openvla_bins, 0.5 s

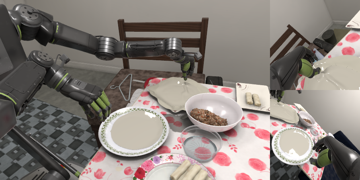R -117 75 619, 23 84 49, 96 -12 -24, 30, tips 15 24 125, 21 69 125, 4 69 125, -12 70 122, -28 72 109. L 261 -72 966, 15 79 59, -62 54 -57, 28, tips 15 -25 125, 21 -68 125, 4 -68 125, -12 -69 122, -27 -70 109. Camera 525, -9 -84 -53

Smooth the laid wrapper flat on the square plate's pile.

128 128 128 128 128 128 80 128 128 128 128 128 128 128 128 128 128 128 128 128 128 128 96 79 119 134 154 140 75 128 128 128 128 128 128 128 128 128 128 128 128 128 128 128
